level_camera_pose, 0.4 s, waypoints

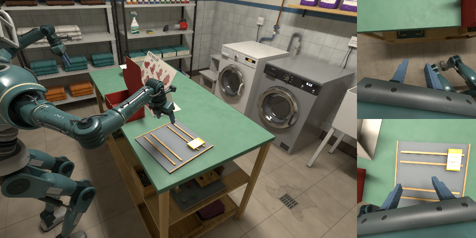R -39 558 806, 20 93 30, 84 -1 -54, 72. L -687 477 1278, 27 96 9, 24 2 -97, 40. Base. Camera 697, 2 57 82, 100 -4 0
R490639451520593530584499446072 L328619570527596509524502403040 B500500500

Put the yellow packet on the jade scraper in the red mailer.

R524655438532591527565500424072
